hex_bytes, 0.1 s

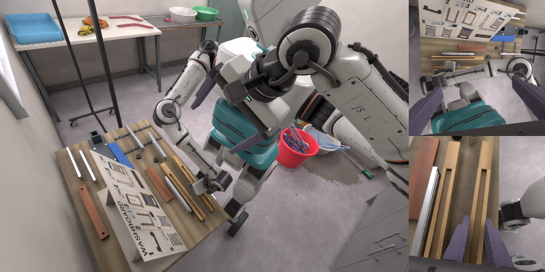R 59 806 476, -31 85 42, 81 1 59, 25. L 68 302 336, -27 90 35, -71 -42 56, 128. Base. Camera 832, 9 71 70, 99 -13 0

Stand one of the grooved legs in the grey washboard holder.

8517FE781800800800FFF800800800800800800000800800800
